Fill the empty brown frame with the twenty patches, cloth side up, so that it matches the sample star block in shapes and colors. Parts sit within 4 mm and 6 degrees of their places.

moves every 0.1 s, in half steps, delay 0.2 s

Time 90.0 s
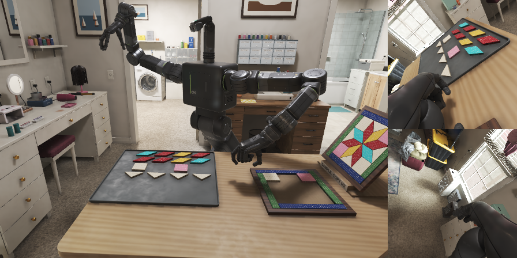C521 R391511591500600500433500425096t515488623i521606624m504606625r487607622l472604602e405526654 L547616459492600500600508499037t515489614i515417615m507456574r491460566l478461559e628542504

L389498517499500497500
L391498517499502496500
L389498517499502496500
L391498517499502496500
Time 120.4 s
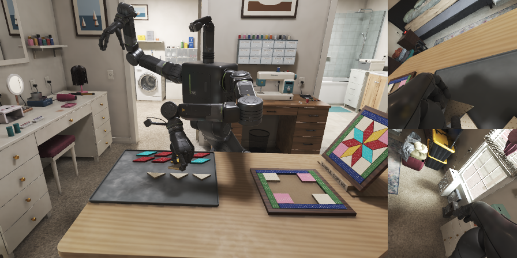C521 R391512591500600500433500426096t515488623i521606624m504606625r487607622l472604602e404526654 L497616447499600499444501583020t517479607i517430608m506457571r490460563l478461557e559560466

L612500484501464498500e580482507
L612500484500464500500
L612500486500462500500
L612498486500462500500
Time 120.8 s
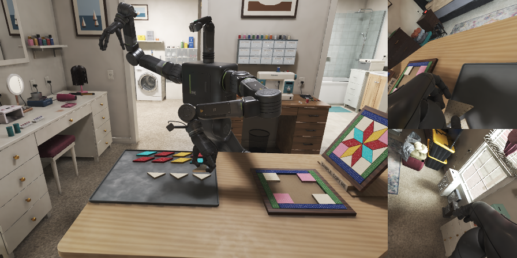C521 R391512591500600500433500425096t515488623i521606624m504606625r487607622l472604602e404526654 L517616444499600499427500568020t517479607i517430608m506457571r490460563l478461557e576555467

L610498485501464498500
L612498484501464498500
L611498483500464500500
L610500485500464500500
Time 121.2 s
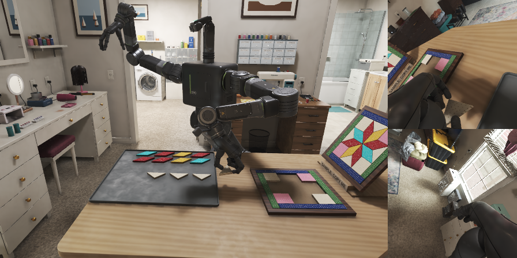C521 R391512591500600500433500425096t515488623i521606624m504606625r487607622l472604602e405526654 L540615441500600499412500547020t517479607i517430608m506457571r490460563l478461557e592555472

L610502485500462500500
L610506485500462500500
L599514486500466500500
L588522487501470498500
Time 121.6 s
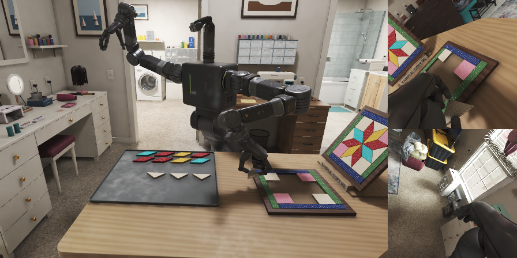C521 R391511591500600500433500425096t515488623i521606624m504606625r487607622l472604602e404526654 L565617438499600499402500518020t517479607i517430608m506457571r490460563l478461557e605553480

L564528491501478498500
L544534495500486500500
L520524498
L507510498
